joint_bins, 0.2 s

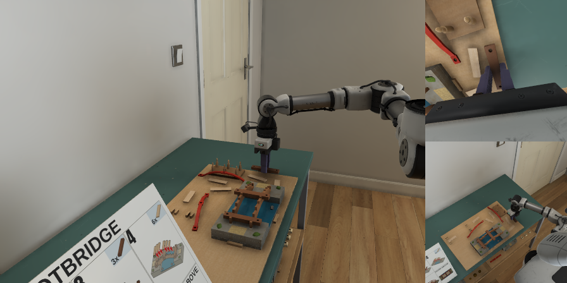R joints 84 97 -94 105 -84 85 23, 660 -261 38, 0 0 -100, -5 -100 0, 17. Torso joints 570. Base. Camera 416 765 529, 37 -86 -35, -92 -39 -3

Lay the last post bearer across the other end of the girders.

126 133 134 142 133 130 143 26 128 128 128 128
